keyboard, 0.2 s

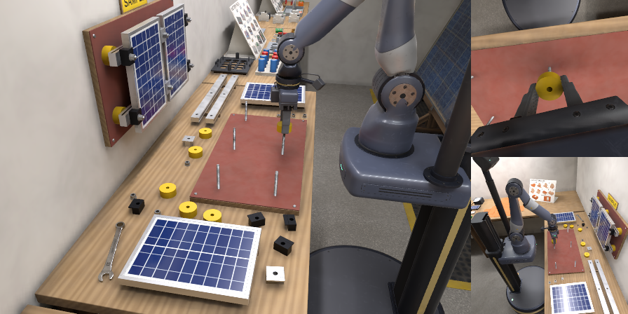R 146 489 985, 0 100 0, -2 0 -100, 41. Base. Camera 604, 0 52 86, 100 -1 0

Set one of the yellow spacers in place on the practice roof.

> f10 x6
